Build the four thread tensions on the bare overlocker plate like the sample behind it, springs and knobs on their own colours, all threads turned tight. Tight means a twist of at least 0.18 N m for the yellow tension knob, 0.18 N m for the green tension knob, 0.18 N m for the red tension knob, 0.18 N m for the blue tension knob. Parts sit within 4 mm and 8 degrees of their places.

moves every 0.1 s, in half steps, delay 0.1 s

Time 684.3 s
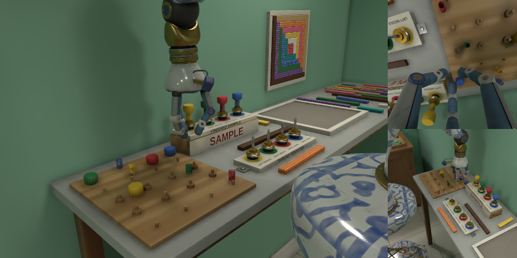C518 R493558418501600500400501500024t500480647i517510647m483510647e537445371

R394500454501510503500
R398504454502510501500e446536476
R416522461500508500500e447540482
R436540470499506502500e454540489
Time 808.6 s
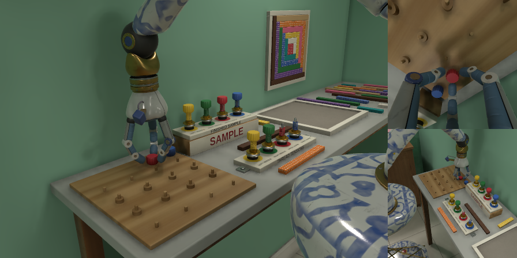C518 R474571417501600500414501552031t500477647i521512646m479512647e529458384

Rt500504498i494497498m506496497
Rt500507496i490494495m510494495
Rt500511495i487492493m514492493
Ri488493494m513493494
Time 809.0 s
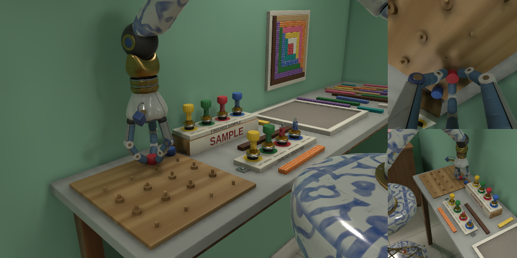C518 R474571417501600500414500552022t500482646i517510646m483509646e529459384

R502498501
R502494501
R502486501
R515474503500494500500i488493494
R532462509500486500500
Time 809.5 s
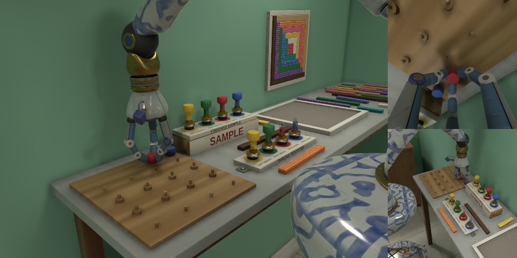C518 R474570417501600500414500552021t500482645i517510645m484509646e529458384

R562456519500480500500
R584454525500476500500
R597454528498474499500
R601456529498472499500
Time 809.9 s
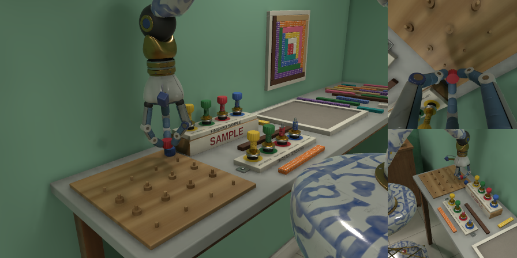C518 R485562420500600501408500540021t500482645i517510645m484509646e539450383

R601464529498472499500
R603474530498472499500
R602486531498474499500
R602496531499474497500
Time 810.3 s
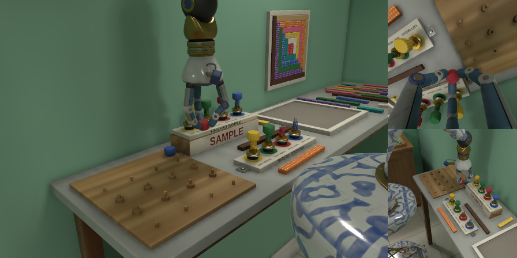C518 R506554426500600500402500521021t500482645i517510645m484509646e554442382

R601500529499472497500
R601500529498472499500
R601500529500472500500
R600502530500474500500
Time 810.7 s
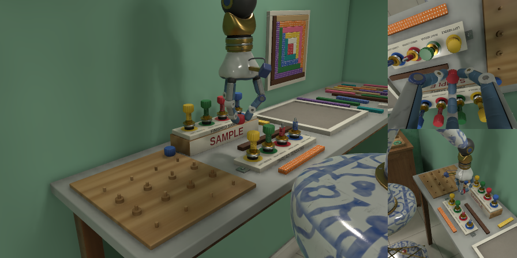C518 R527554432500600500400500502021t500482645i517510645m484509646e564439382

R597506528499474497500
R589508525499474497500
R564510519500478500500
R537508510500486500500
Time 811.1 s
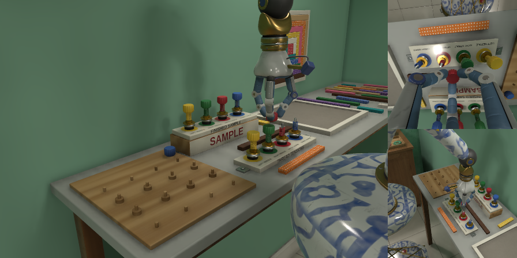C518 R547555438500600500402500482021t500482645i517510645m484509646e573438383

R514504504
Ri488492494
hold
hold
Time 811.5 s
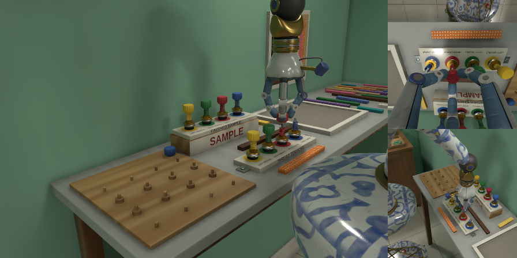C518 R552556439500600500403500476021t500482645i517509645m484509646e576438384

R502500501
R504504501
hold
R500506500
R500506500
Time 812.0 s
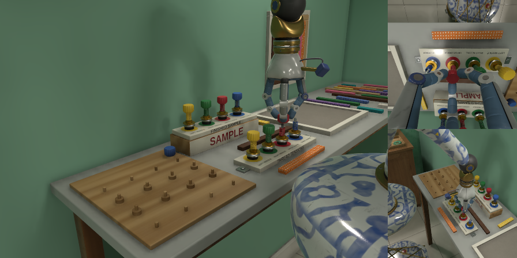C518 R553557439500600500403500476021t500482645i517509645m484509645e576438385

hold
R500504500
R500504500
R500506500
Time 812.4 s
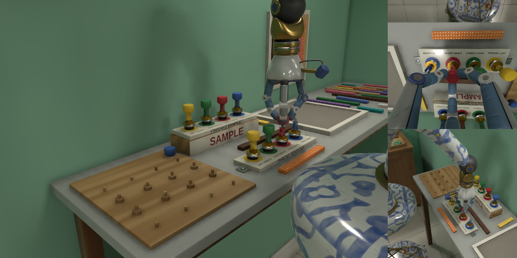C518 R553558439500600500403500477021t500482645i517509645m484509645e575439385

R500504500
R500504500
R500504500
R500504500
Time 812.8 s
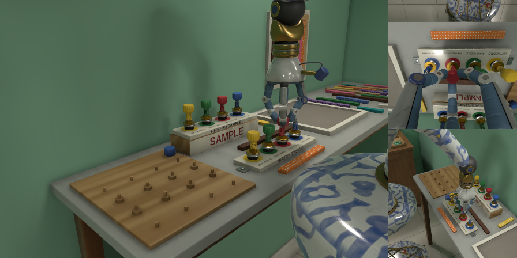C518 R553559439500600500403500477021t500482646i517509645m484509646e575439386

Rm511493495
R500500500
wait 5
R502500501500532500500t500511495i485490491m514491492
R502500501500566500500t500518491i477486485m522486486
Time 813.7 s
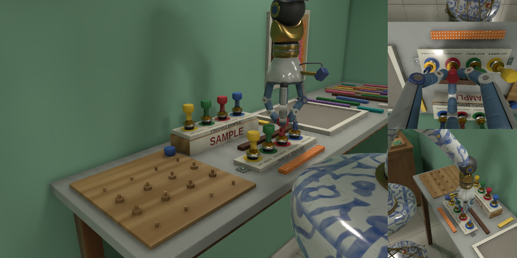C518 R553559439500600500402500478021t500482646i517509645m484509646e575439386

R500500500501592498500t500519491i476485484m523485485
R500500500503606499500t500519490
R500500500503614499500i475486484
R502500501500616500500
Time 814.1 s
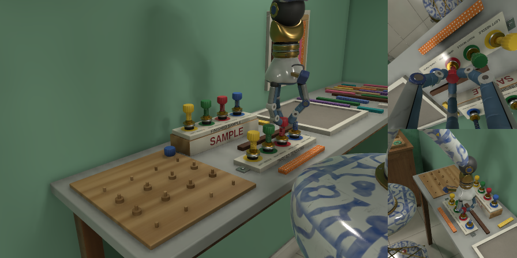C518 R553559439500600501410500544020t500482646i517508645m485509645e571439385

R500500500500616500500
R500500500500616500500
R500500500501616498500
R502500501501614498500
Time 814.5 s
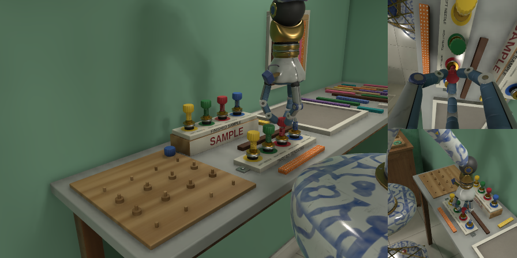C518 R553559439500600499472501596020t500482646i516508645m485509645e566439384

R502500501503614499500
R502500501502616501500
R502500501500616500500
R501500503501616498500
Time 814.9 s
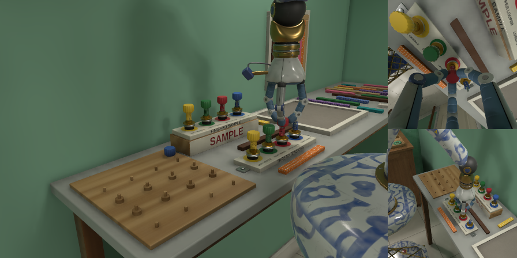C518 R553559439500600499552501585020t500482646i517508645m485509645e561439382

R499500502501614498500
R500500500501614498500
R502500501500616500500
R502500501503616499500
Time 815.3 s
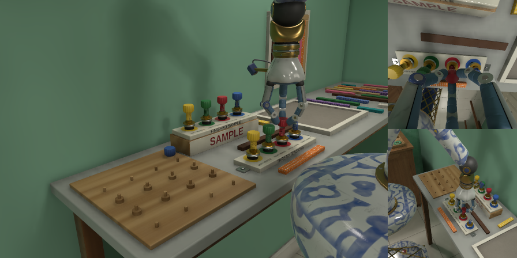C518 R553559439500600499598500520020t500482646i516508645m484508646e556440381

R502500501501614498500
R500500500501614498500
R500500500500616500500
R500498500500614500500t500515493i482489490m518489490
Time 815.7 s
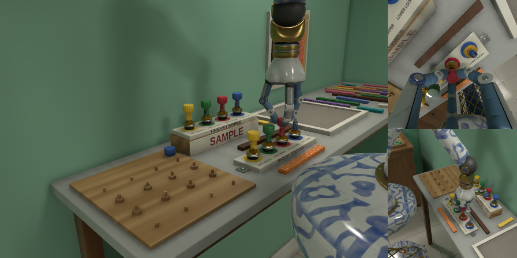C518 R553559439500600500581500441020t500482646i516508645m484508646e549442379

R500498500500602500500t500505498i494496497m506496497
R500500500501582498500t500499500i500500499m499500500
R500500500501550498500t500499500i501500500m499500500
Rt500498500i501501500m499500500
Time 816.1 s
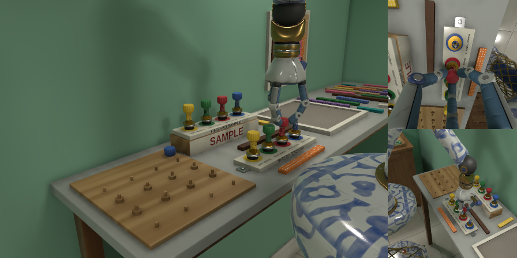C518 R553559439499600500527500404023t500481646i517509646m482509646e543444378

Rt500498500i501501500m498500500
Rt500494500i504503500m495502500
Ri505503500m494504500
R500500500500490500500t500496500i504503501m496503500
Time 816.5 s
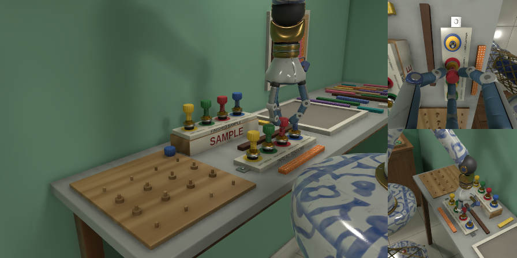C518 R553559439500600500524500403031t500476646i520511646m479511646e542445378

R500498500500464500500
R500498500500434500500m500501500
R500498500499410502500
R500498500499396502500
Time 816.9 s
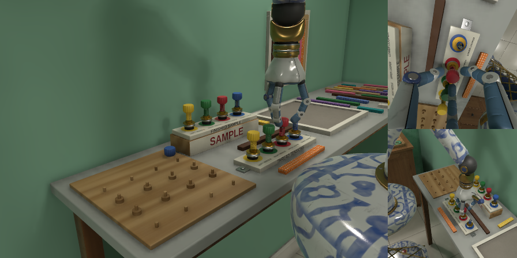C518 R553559439500600500554500416037t500474646i523513647m476513646e544444378

R500498500500390500500
R500498500500390500500t500499500
R501500498498390499500
R502500501500390500500
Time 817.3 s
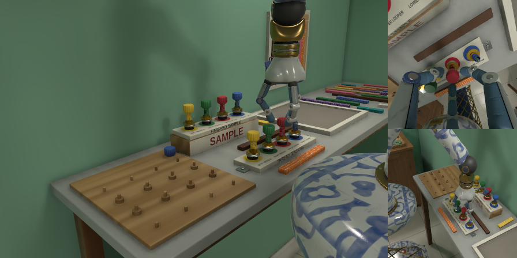C518 R553559439500600500598500478037t500473646i523513647m477513646e551441379

R500500500500392500500
R500498500499392502500
R500498500497390501500
R500500500498390499500
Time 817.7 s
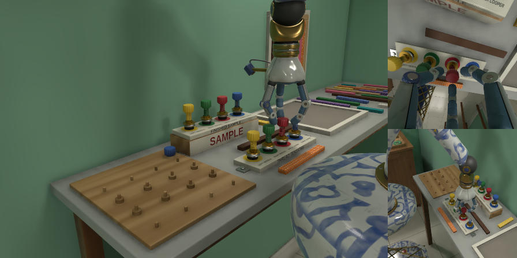C518 R553559439500600500585500553038t500473646i523513647m477513646e557440381

R500500500500390500500
R500500500499392502500
R500500500499392502500
R500500500500390500500
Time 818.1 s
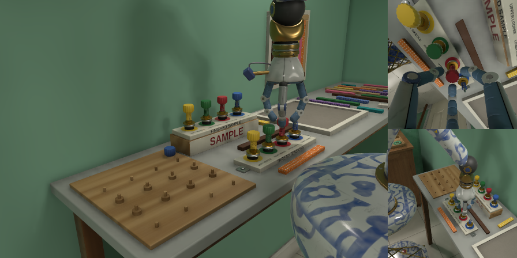C518 R553559439500600500522500597038t500473646i523513647m477513646e562439382

R500500500500390500500
R500500500498390499500
R500500500497392501500
R500500500497392501500
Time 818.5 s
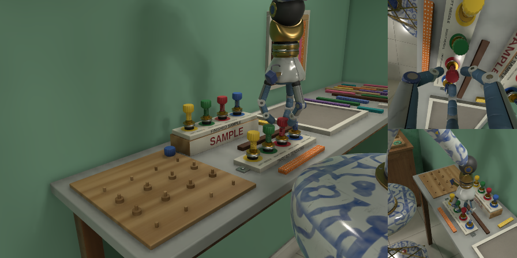C518 R553559439501600500446500584038t500473646i523513647m477513646e567439383

R501500498500390500500
R500500500500390500500
R500500500500390500500
R500500500497390501500
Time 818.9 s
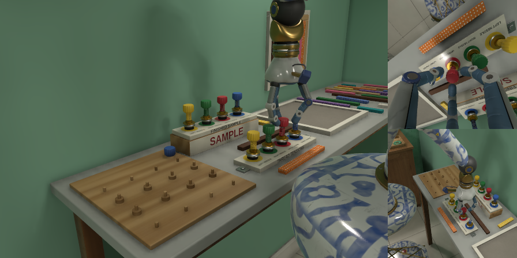C518 R553559439500600501402500522038t500473646i523513647m477513646e572439385

R501500498497392501500
R500500500500392500500
R500500500500390500500
R500500500500390500500
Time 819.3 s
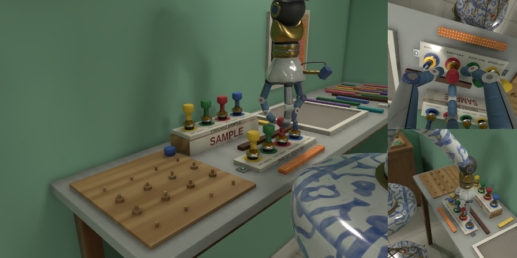C518 R553559439500600501416500446038t500473646i523513647m477513646e577439386

R502500501499390502500
R500500500499390502500
R500502500500390500500
R500502500500396500500t500503500i497498500m503498500
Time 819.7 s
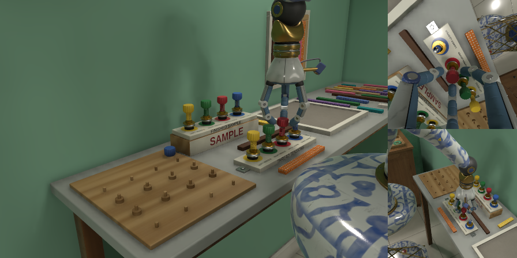C518 R553559439499600500479500402038t500473646i523513647m477513646e582440388

R501504498500408500500t500509500i492495500m508495500
R500504500500426500500t500511500i489494500m510494500
R500502500500458500500t500504500i498499499m502499499e521508509
Rt500505497i491495495m509495495
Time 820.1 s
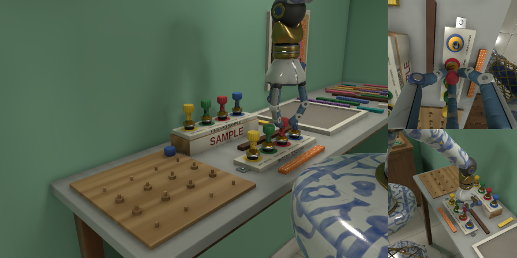C518 R553559439500600500539501408023t500481647i517510647m482510647e587442390

Rt500513493i482489489m519490489
Rt500520489i475485483m527486483
R500498500500510500500
R500498500500536500500t500518490m525487484
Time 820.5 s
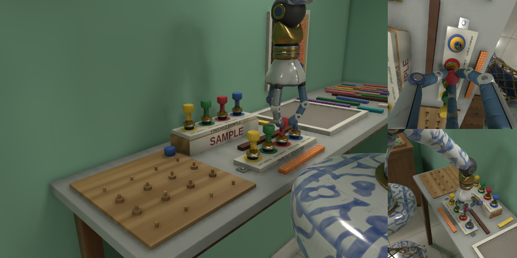C518 R553560439500600500540500408020t500482645i515508645m484509646e589443391

R500496500500566500500i476487485
R500496500500592500500
R500496500500604500500
R500496500502608501500
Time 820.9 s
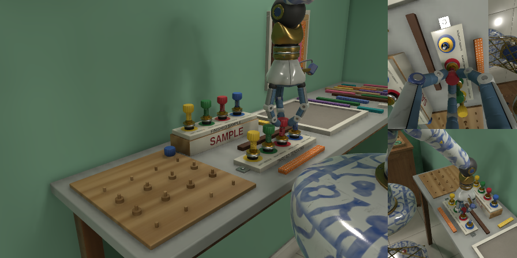C518 R553560439500600500490500400020t500482645i516508645m484509646e586442390

R500496500503610499500
R500496500501610498500
R500496500500610500500
R500496500502610501500
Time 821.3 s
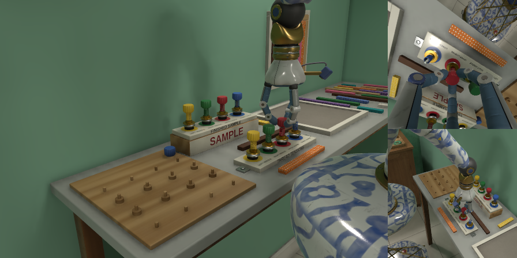C518 R553560439500600500423500436020t500483645i516508646m484509646e580440388

R500496500502610501500t500517491i475488484
R500496500500610500500
R499496502500610500500
R499496502501610498500
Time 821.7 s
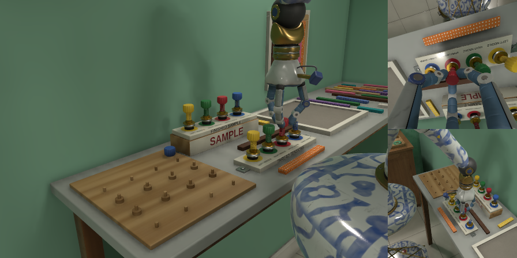C518 R553560439500600500401500510020t500483645i516508646m484509646e574439386

R500496500501610498500
R500496500503610499500
R502496501503608499500
R502496501500608500500
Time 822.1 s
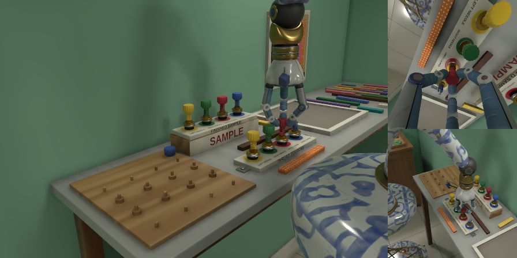C518 R553560439500600500437500578020t500482645i516508646m484509646e569439385

R502496501500610500500i474489484
R502496501501610498500
R502496501501610498500
R502496501501610498500
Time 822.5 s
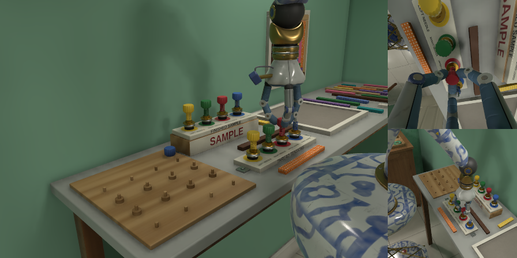C518 R552560439500600499510501599020t500482645i516508646m484509646e564439384

R502496501503610499500
R500496500501610498500
R503496499500610500500
R503496499500610500500
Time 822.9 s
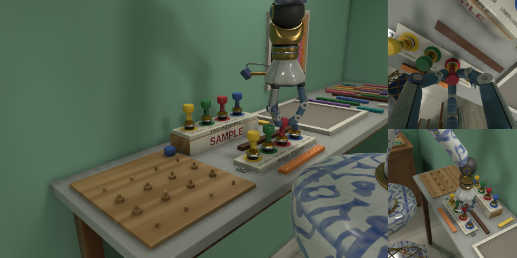C518 R552560439500600499578500563020t500482645i516508646m484509646e559440382

R501496498501610498500
R501496498501610498500
R501496498500608500500
R501494498500608500500
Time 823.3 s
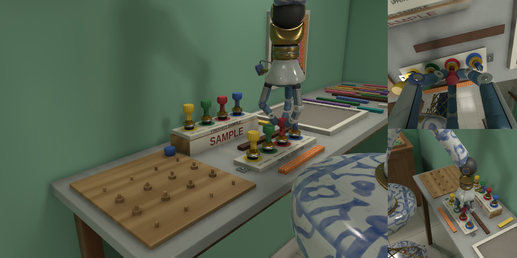C518 R553560440500600500599500489020t500482645i516508646m484509646e553441381

R501494498500610500500
R499496497501610498500
R499496497501606498500t500511495i482493491m517491490
R498494499500594500500t500503499i496498498m504498498
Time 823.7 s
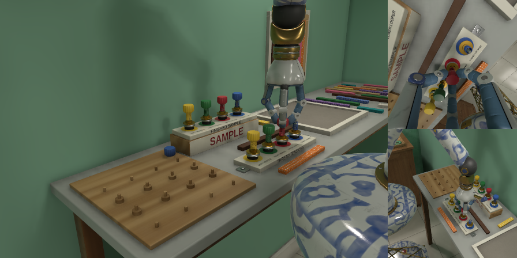C518 R553560440500600500563500422020t500482645i516508646m484509646e547443379

R498494499500574500500t500499500i501500500m499500500
R500496500500540500500t500499500i500501500m499500500
Rt500498500i500501500m498500500
Rt500498499i500501499m498501499
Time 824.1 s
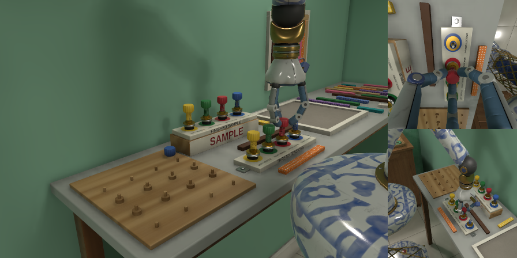C518 R553560439500600500524500403025t500480646i519509647m482510646e542445378

R498500499500500500500t500495500i504503499m495503500
Ri505504499
Rt500496501i504503500
R503500499500490500500i502502501
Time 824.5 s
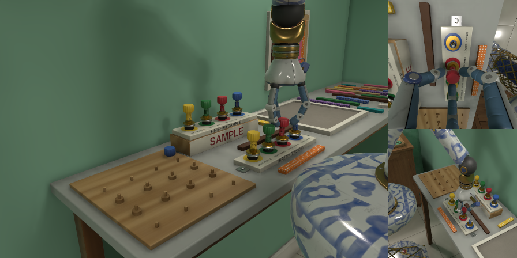C518 R552560439500600500524500403034t500476646i522512646m478513646e542445378

R501498498500464500500t500498501
R501496498500434500500
R500494500500410500500
R502494501500396500500
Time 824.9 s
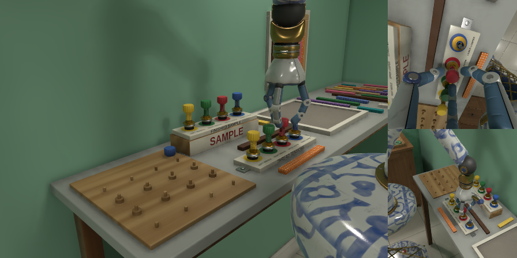C518 R553559439500600500554501416037t500473647i523513647m477513646e545444378

R502498501498390499500
R500500500498390499500
R500500500499390502500
R500498500499390502500
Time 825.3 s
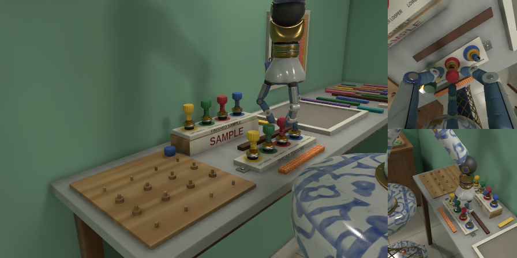C518 R553559439500600500598500478037t500473647i523513647m477513646e551441380

R501498498500392500500
R500500500500392500500
R500500500499390502500
R502500501497390501500
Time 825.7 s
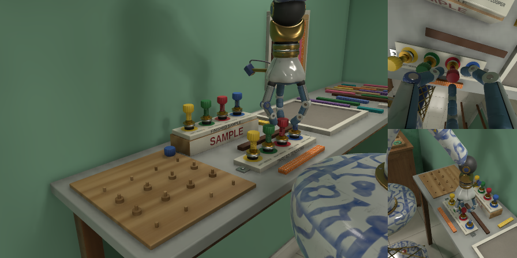C518 R553559439500600500585500553037t500473647i523513647m477513646e557440381

R500500500498392499500
R500500500500392500500
R500500500499390502500
R500498500499390502500
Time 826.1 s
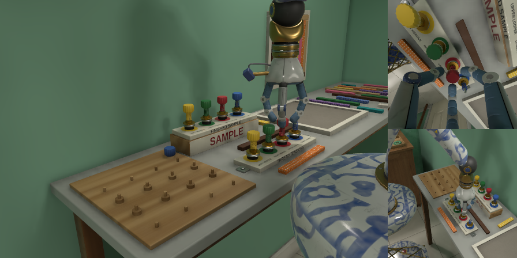C518 R553559439501600500522500598037t500473647i523513647m477513646e562439382

R500498500500390500500
R500500500500390500500
R500500500498392499500
R500500500498392499500
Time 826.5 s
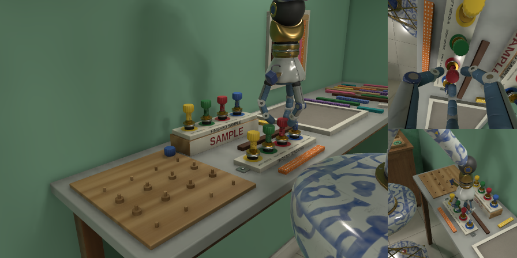C518 R553559439500600500446500584037t500473647i523513647m477513646e567439383

R500500500497390501500
R501500498499390502500
R500500500500390500500
R500500500500390500500
